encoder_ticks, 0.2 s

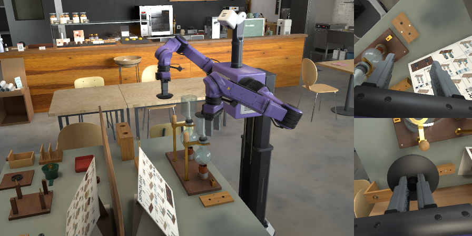R joints 132 25 69 97 95 102 -149, 454 -54 431, 1 0 -100, 0 100 0, 19. L joints 147 98 58 122 -20 -151 42, 359 421 384, 0 0 -100, 74 67 0, 66. Torso joints 820. Base. Camera 840 1566 917, -25 -90 -36, -96 28 -2
3549,2331,2828,3155,3129,3210,358,19,3715,3160,2704,3435,1817,335,2530,66,820,0,0,2048

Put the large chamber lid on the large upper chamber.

3597,2338,2888,3246,3170,3230,448,0,3715,3159,2704,3434,1816,335,2529,66,820,0,0,2048
